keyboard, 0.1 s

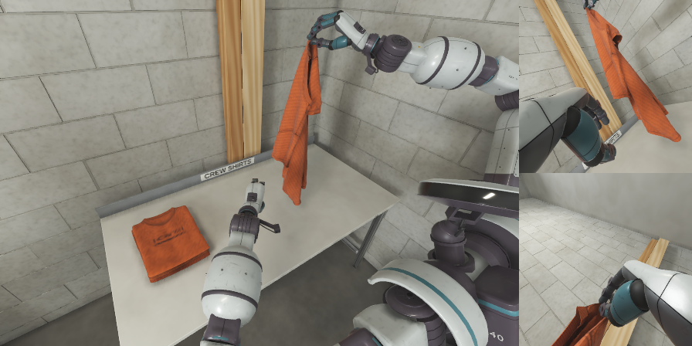R 190 131 921, -75 36 56, -42 -91 2, 0, tips 23 54 151, 31 70 154, 6 67 153. L 16 670 702, 12 75 65, -1 66 -75, 43, tips 21 -27 153, 30 -89 155, 6 -90 155. Base. Camera 1004, 1 61 79, 100 -2 0

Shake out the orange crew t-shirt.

R> a1 r2 w1 k2 e1 j1 L> d7 f18 s3 k1 e1 z2 thumb 0 1 0 index 0 -1 0 middle 0 -1 0
